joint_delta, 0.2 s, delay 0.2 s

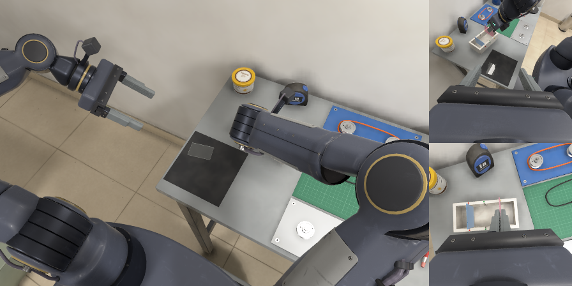R joints -2 44 33 108 89 -56 100, 522 -62 70, 54 -10 -83, -18 -98 0, 1. L joints 97 43 107 116 -16 59 125, 366 206 212, 22 -76 -61, -93 -35 10, 85. Torso joints 450. Camera 101 -177 751, 41 31 -86, 48 -87 -9

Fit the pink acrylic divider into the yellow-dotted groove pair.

R494511487512463503537499
